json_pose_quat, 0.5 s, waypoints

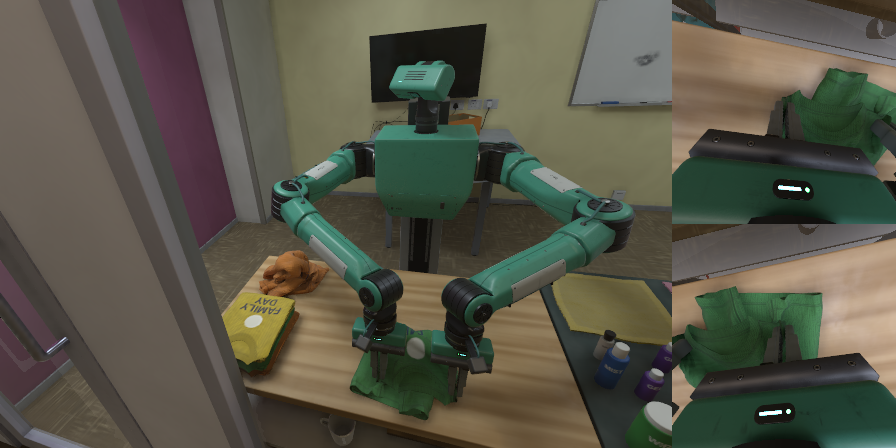R 724 -49 825, 17 1 -98, 1 -100 -1, 6. L 728 112 828, 18 0 -98, 0 -100 0, 5. Base. Camera 1183 34 1458, -83 -28 -48, -28 96 -7
{"right": {"position": [0.724, -0.049, 0.825], "rotation": [0.004, -0.996, -0.003, -0.087], "gripper": 0.006}, "left": {"position": [0.728, 0.112, 0.828], "rotation": [0.001, 0.996, 0.001, 0.088], "gripper": 0.005}, "base": [0.000, 0.000, 0.000]}

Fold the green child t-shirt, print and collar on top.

{"right": {"position": [0.725, -0.043, 0.824], "rotation": [0.004, -0.996, -0.003, -0.086]}, "left": {"position": [0.728, 0.111, 0.827], "gripper": 0.006}}
